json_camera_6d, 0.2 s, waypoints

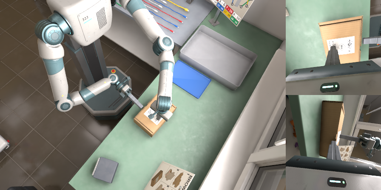R -14 76 1312, 72 70 0, 23 -24 -94, 0. L 101 148 1265, -3 41 91, -75 -61 25, 0. Base. Camera 2123, 4 -41 -91
{"right": {"position": [-0.014, 0.076, 1.312], "rotation": [0.659, -0.677, 0.329, 0.230, -0.235, -0.944], "gripper": 0.000}, "left": {"position": [0.101, 0.148, 1.265], "rotation": [-0.662, 0.675, -0.326, -0.749, -0.615, 0.247], "gripper": 0.000}, "base": [0.000, 0.000, 0.000]}

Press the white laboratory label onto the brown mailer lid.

{"right": {"position": [-0.010, 0.090, 1.322], "rotation": [0.659, -0.676, 0.330, 0.231, -0.236, -0.944], "gripper": 0.000}, "left": {"position": [0.089, 0.140, 1.275], "rotation": [-0.662, 0.675, -0.326, -0.749, -0.616, 0.245], "gripper": 0.000}, "base": [0.000, 0.000, 0.000]}
